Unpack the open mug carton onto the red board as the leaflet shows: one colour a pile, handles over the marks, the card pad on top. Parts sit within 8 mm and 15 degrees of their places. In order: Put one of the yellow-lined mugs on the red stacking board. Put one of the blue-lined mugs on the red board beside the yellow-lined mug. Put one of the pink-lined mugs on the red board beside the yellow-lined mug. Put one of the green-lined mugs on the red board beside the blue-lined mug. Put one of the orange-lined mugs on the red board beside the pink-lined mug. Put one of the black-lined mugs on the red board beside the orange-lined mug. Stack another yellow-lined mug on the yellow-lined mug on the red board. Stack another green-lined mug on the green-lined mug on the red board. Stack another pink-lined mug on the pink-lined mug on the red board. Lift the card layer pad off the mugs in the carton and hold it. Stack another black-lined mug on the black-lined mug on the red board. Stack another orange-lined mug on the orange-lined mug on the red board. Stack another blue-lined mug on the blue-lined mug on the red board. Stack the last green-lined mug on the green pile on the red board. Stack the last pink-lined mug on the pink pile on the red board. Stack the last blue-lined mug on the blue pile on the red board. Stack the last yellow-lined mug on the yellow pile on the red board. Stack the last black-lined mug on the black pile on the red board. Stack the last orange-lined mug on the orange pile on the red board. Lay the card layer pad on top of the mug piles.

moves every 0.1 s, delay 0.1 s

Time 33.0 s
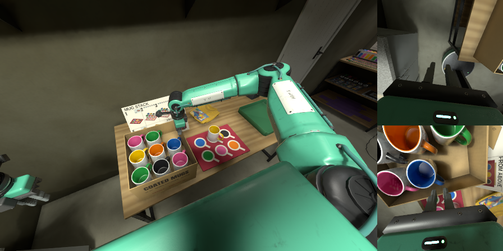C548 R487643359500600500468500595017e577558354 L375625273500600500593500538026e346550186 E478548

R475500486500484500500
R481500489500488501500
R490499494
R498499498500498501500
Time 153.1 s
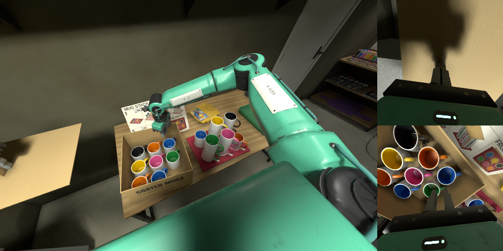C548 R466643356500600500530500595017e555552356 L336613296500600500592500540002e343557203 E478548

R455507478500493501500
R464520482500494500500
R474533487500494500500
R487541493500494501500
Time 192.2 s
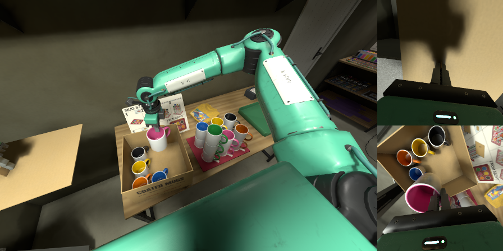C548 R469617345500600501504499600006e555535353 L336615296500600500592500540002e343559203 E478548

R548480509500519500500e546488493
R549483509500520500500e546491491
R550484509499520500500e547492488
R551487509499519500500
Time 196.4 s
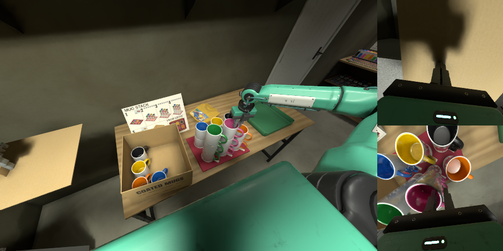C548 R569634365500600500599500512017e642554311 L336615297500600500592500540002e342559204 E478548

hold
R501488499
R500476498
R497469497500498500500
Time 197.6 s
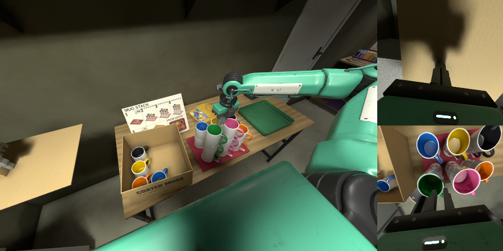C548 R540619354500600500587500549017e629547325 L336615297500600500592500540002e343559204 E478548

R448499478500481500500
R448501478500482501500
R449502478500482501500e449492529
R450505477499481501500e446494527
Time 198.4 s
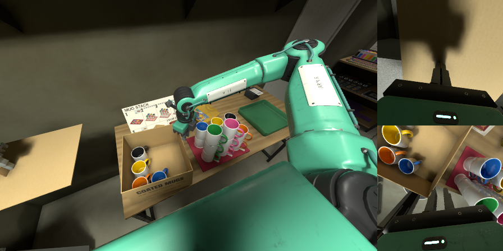C548 R496623335500600500549500587017e587540350 L336615296500600500592500540002e343559204 E478548

R455522477500481501500e443513511
R456525478500481501500e443514507
R458527478500481501500
R460530478500482501500
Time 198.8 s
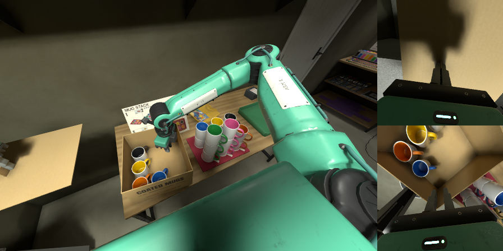C548 R477634326501600500523500597017e562545355 L336615296500600500592500540002e343559204 E478548

R463533480500482501500
R471540484500481501500
R480547489500481501500
R490549494500483501500e477528495
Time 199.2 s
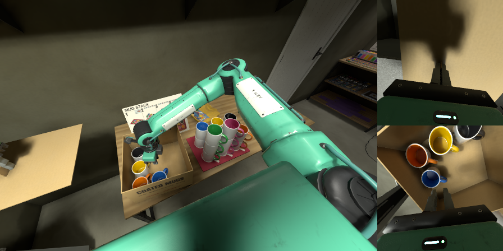C548 R463647319500600500499500600017e542556354 L336615296500600500592500540002e343559204 E478548

R498546498501485501500e484526495
R501535500501488501500
R502525500500491500500
R502512501
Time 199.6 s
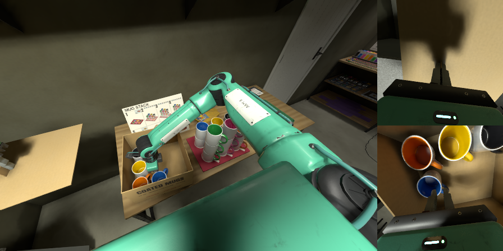C548 R460666317500600500476500597017e534567352 L336615296500600500592500540002e343559204 E478548

R502504500
hold
hold
hold
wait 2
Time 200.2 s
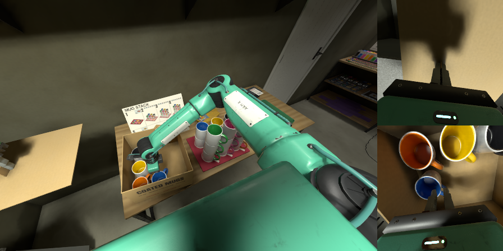C548 R460669318500600500473500596017e534569352 L336615296500600500592500540002e343559204 E478548

R502499500
hold
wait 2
R501509499
R501520498501499501500
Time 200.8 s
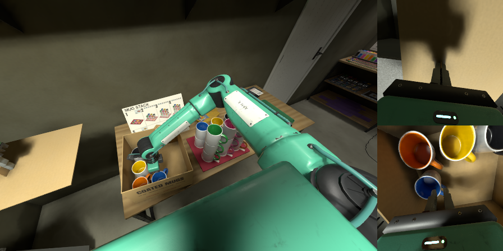C548 R460669318500600500473500596017e534569352 L336615296500600500592500540002e343559204 E478548

R501527498
R501528499
R501523499
R501516499
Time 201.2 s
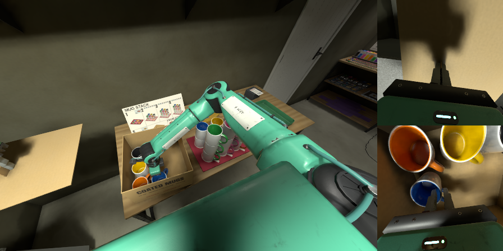C548 R460680317500600500472500596017e532576351 L336615296500600500592500540002e343559204 E478548

R501507500500500500500
hold
hold
R501499499500500500483
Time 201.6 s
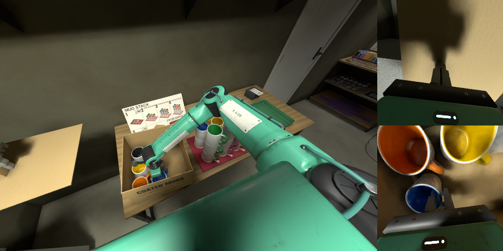C548 R460684317500600500472500596017e532579350 L336615296500600500592500540002e343559204 E478548

hold
hold
R501500500
hold
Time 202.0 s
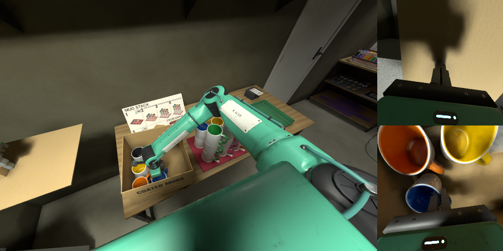C548 R460684317500600500472500596007e532579350 L336615296500600500592500540002e343559204 E478548

hold
R501491500
R501480499501501501500
R501466499e503477505
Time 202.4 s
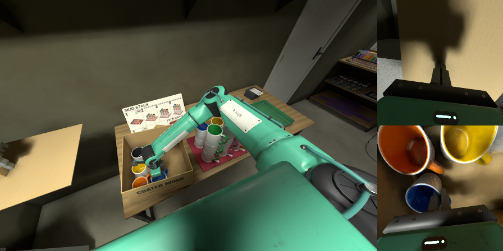C548 R460683317500600500472500596007e532579350 L336615296500600500592500540002e343559204 E478548

R502456499e505470506
R501449499e505468505
R501446499e506467504
R501444500e507466504
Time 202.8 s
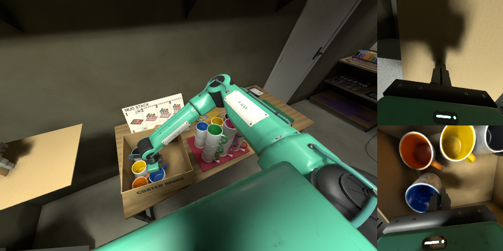C548 R460666317499600501473499596006e534567352 L336615296500600500592500540002e343559204 E478548

R502444499e509468502
R502444499e509468501
R502446499e509469500
R504449502500504500500e510471499
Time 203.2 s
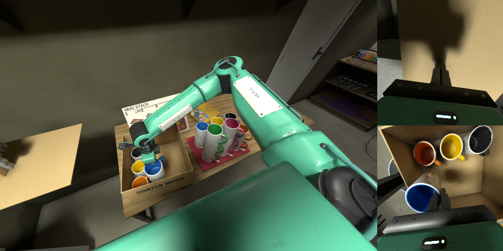C548 R460646317499600500473499596006e538552354 L336614296500600500592500540002e343559204 E478548

R508457504500510500500e513477499
R514462511500515500500e521479500
R521468517500518500500e529483501
R526473520500519500500e532485500
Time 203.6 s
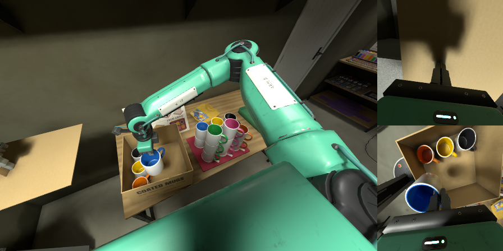C548 R463625320500600501485499599006e545541353 L336615296501600500592500540002e343559204 E478548

R528476522499519500500e534487499
R529478523499519500500e536489498
R529480524500519500500e536491497
R530482524500519500500e535493496
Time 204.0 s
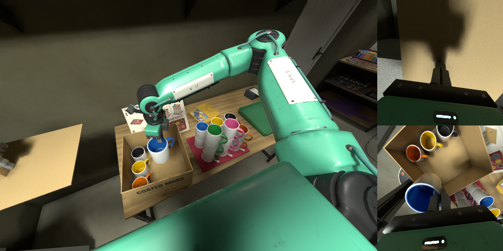C548 R472616328500600501510500600006e560535353 L336615296500600500592500540002e343559204 E478548

R531484525500518500500e535495495
R531486526500518500500e535496494
R532489526500519500500e534498493
R532490526500519500500e533499492
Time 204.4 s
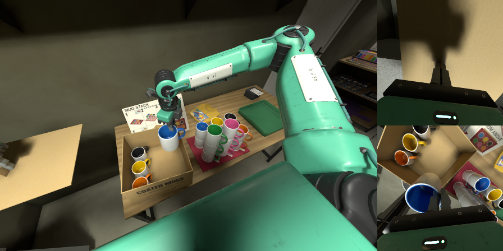C548 R484609339500600501537499593006e576533351 L336615296500600500592500540002e343559204 E478548

R532492526500519500500e531501492
R532494526500519500500e530504492
R532495526500519500500e528503491
R533496527500519500500e527502490
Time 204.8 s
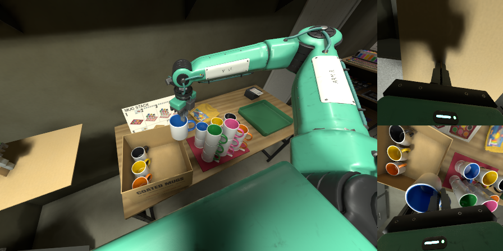C548 R499606352500600501564499577006e590533347 L336615296500600500592500540002e343559204 E478548

R533497527500519500500
R533498526500519501500
R532498526500519501500
R533498526500519500500
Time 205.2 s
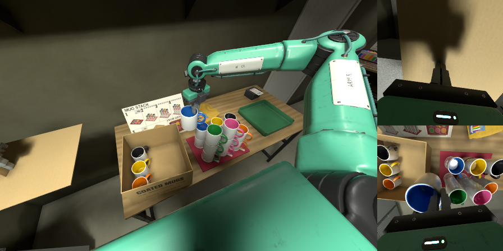C548 R510605362501600501581499559006e602534343 L336615296500600500592500540002e343559203 E478548

R532498526500518500500
R531498526500518500500e515503492
R530498525500518500500e512502493
R525498520500515501500e508501495
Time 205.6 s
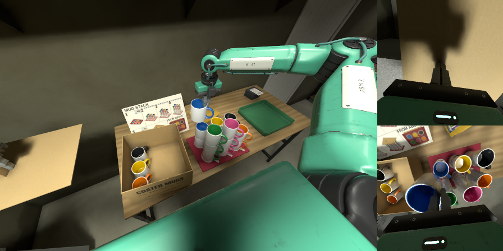C548 R525605375501600501595499531006e610537338 L336615296500600500592500540002e343559203 E478548

R518499514500510501500e505501497
R510498507500505500500e503503499
R504498501500502500500e499502501
hold
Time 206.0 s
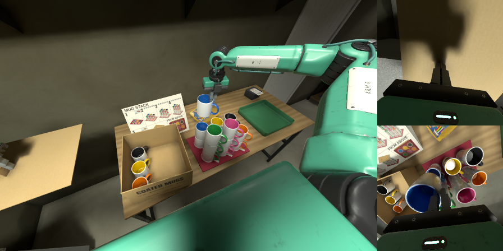C548 R533605382501600500599499515006e614538336 L336615296500600500592500540002e342559203 E478548

hold
hold
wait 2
R500498498
hold
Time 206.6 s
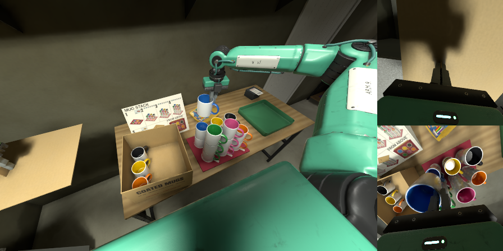C548 R533605382501600500599499515006e614537336 L336615296500600500592500540002e343559203 E478548

hold
hold
R501509499500500501500
R501521499500500502500
